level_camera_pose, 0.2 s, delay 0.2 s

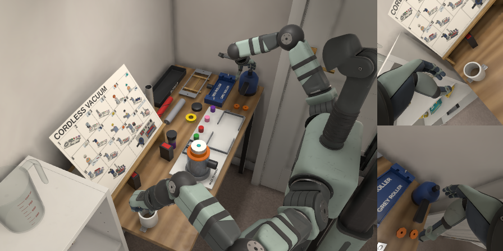R 255 920 1251, 1 100 0, 63 0 78, 81, tips 12 -21 97, 18 100 98, 4 100 99, -10 100 96. L -139 891 514, 1 100 0, 91 -1 -41, 26, tips 13 -20 105, 20 -58 106, 6 -58 105, -9 -34 55. Base. Camera 1092, 0 71 70, 100 0 0
R564730563501600500563500578081t500500500i500500500m500500500r500500500 L465723378501600500591499459026t500500500i500500500m500500500r500500500 B500500500

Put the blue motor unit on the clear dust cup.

R575735580500600500579500561081 L465723379501600500591499459026
